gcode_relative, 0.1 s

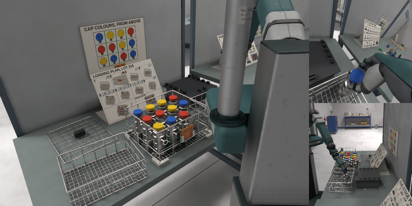R 720 -22 955, 10 23 -97, 93 -38 0, 38, tips 15 20 124, 25 72 126, 6 72 125. Base. Camera -559 307 1443, 88 9 -46, 7 -100 -6

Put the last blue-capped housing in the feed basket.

G91 G1 X0.2 Y-0.1 Z20.2 A0.0 B0.0 C0.0 S23.0
